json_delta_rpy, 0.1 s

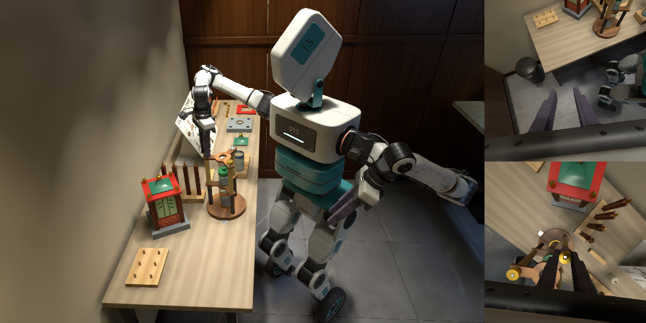R 375 -277 301, 2 -1 -100, -22 -98 0, 25. L 361 350 367, 25 -43 -87, -86 -50 0, 36. Base. Camera 1027 742 1060, -53 -64 -56, -76 65 -3

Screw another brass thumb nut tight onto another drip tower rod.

{"right": {"position": {"x": 0.0, "y": -0.4, "z": -0.1}, "rotation": {"roll": 0.0, "pitch": 0.0, "yaw": -11.9}, "grip": 0.14}}
